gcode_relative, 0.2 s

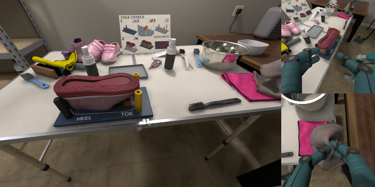R 476 -598 152, 39 0 -92, 2 -100 1, 0, tips 0 0 144, 12 11 150, -12 18 144. L 360 309 273, 37 -73 -58, -89 -45 -1, 40, tips 0 29 146, 12 -28 147, -12 -28 146. Base. Head -6 41. Camera 189 -9 294, 75 -8 -66, -10 -99 0

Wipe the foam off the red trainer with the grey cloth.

T1 G91 G1 X-13.9 Y4.8 Z-26.0 A-0.1 B2.1 C0.0 S0.5
T2 G91 G1 X0.0 Y0.0 Z0.0 A0.0 B0.0 C0.0 S39.8
